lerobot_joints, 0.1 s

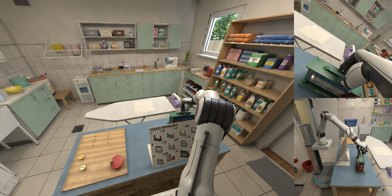R joints 39 31 84 25 40 -66, 677 -373 201, 4 0 -100, 99 -13 4, 10, tips 21 50 177, 34 81 179, 9 82 178, -15 61 79, -31 59 72. Torso joints 587. Base. Camera 29 136 816, 83 -18 -53, -21 -98 0
{"j1.pos": 38.5, "j2.pos": 31.1, "j3.pos": 84.5, "j4.pos": 24.6, "j5.pos": 40.4, "j6.pos": -65.7, "grip.pos": 8, "thumb_x.pos": 20.8, "thumb_y.pos": 49.8, "thumb_z.pos": 177.0, "index_x.pos": 34.4, "index_y.pos": 80.9, "index_z.pos": 178.8, "middle_x.pos": 9.3, "middle_y.pos": 82.1, "middle_z.pos": 178.1, "ring_x.pos": -14.6, "ring_y.pos": 61.0, "ring_z.pos": 79.2, "little_x.pos": -31.2, "little_y.pos": 59.2, "little_z.pos": 72.3, "t1.pos": 587.4, "forward.pos": 0.0, "left.pos": 0.0, "turn_left.pos": 0.0}

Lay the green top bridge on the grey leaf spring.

{"j1.pos": 38.5, "j2.pos": 31.2, "j3.pos": 84.6, "j4.pos": 24.7, "j5.pos": 40.4, "j6.pos": -65.7, "grip.pos": 10, "thumb_x.pos": 20.7, "thumb_y.pos": 48.0, "thumb_z.pos": 176.9, "index_x.pos": 34.5, "index_y.pos": 83.8, "index_z.pos": 178.8, "middle_x.pos": 9.3, "middle_y.pos": 85.0, "middle_z.pos": 178.0, "ring_x.pos": -15.0, "ring_y.pos": 61.6, "ring_z.pos": 78.8, "little_x.pos": -30.5, "little_y.pos": 59.1, "little_z.pos": 72.4, "t1.pos": 587.2, "forward.pos": 0.1, "left.pos": 0.1, "turn_left.pos": 0.0}
